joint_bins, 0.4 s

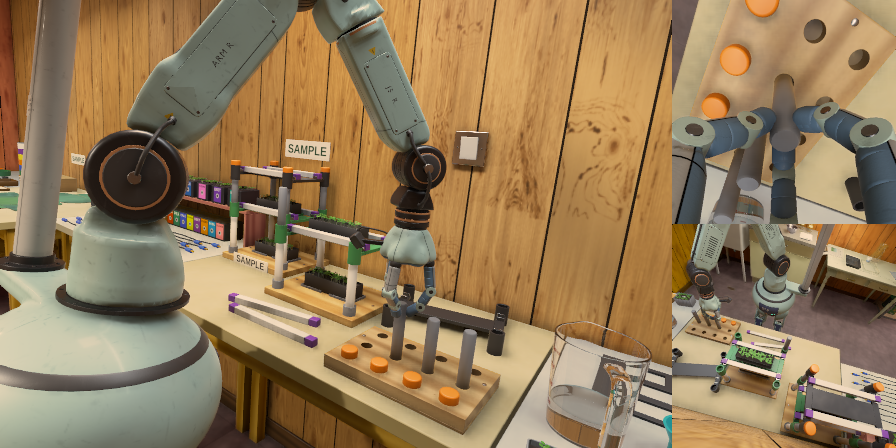R joints 35 21 121 9 32 -42, 321 -233 121, 0 1 -100, 100 0 0, 14, tips 0 -15 145, 14 8 145, -13 7 145. Torso joints 270. Base. Camera -312 -557 401, 78 60 -19, 62 -78 8

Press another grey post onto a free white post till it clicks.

117 105 122 120 156 148 31 128 127 129 128 128 128 128 128 128 128 128 128 128
